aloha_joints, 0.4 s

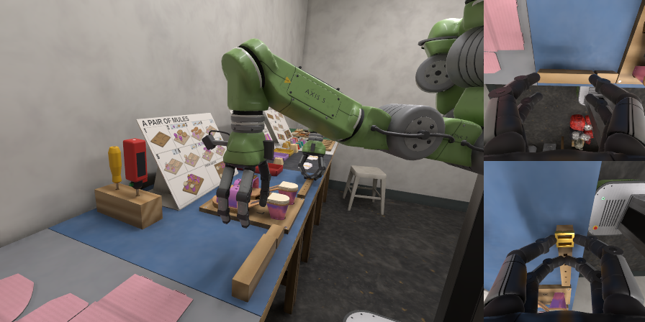R joints 10 -33 81 60 140 143 -61, 436 -189 30, 0 27 -96, -100 0 0, 23, tips 18 -18 146, 18 21 146, -18 6 141, -18 -6 141. L joints 29 -5 92 27 67 -156 129, 468 414 138, -3 0 -100, 1 -100 0, 75, tips 18 45 146, 18 -46 147, -18 -45 146, -18 45 146. Torso joints 649. Base. Camera 303 816 347, 39 -88 -26, -91 -41 4
[0.505, -0.081, 1.604, 0.478, 1.166, -2.731, 2.243, 0.60, 0.018, 0.045, 0.146, 0.018, -0.046, 0.147, -0.018, -0.045, 0.146, -0.018, 0.045, 0.146, 0.170, -0.572, 1.419, 1.050, 2.449, 2.501, -1.059, 0.19, 0.018, -0.018, 0.146, 0.018, 0.021, 0.146, -0.018, 0.006, 0.141, -0.018, -0.006, 0.141, 0.649, 0.000, 0.000, 0.000]

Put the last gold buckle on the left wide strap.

[0.505, -0.080, 1.603, 0.478, 1.166, -2.731, 2.243, 0.59, 0.018, 0.045, 0.146, 0.018, -0.045, 0.147, -0.018, -0.045, 0.146, -0.018, 0.046, 0.146, 0.120, -0.551, 1.459, 1.030, 2.412, 2.555, -1.040, 0.06, 0.018, 0.001, 0.139, 0.018, -0.005, 0.135, -0.018, -0.005, 0.137, -0.018, 0.004, 0.137, 0.649, 0.000, 0.000, 0.000]
